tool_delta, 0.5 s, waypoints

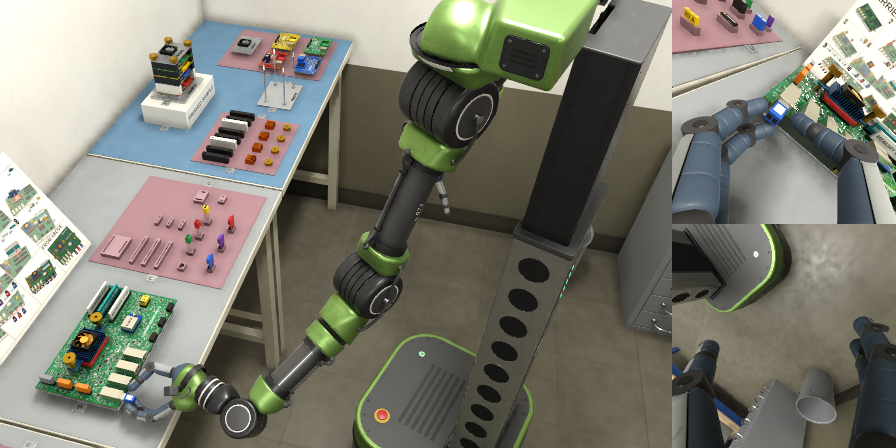R 336 1319 1461, 12 95 -29, -45 31 84, 126, tips 0 -75 146, 12 74 147, -12 74 147. L -374 1105 645, -97 26 0, -13 -49 86, 17, tips 0 15 143, 12 -24 147, -12 -15 144. Base. Camera 2000, 1 70 72, 100 -2 0

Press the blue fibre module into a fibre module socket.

R500500500i500500500m500500500 L498489479495498498507t500506502i500503500m500496503 B500500500
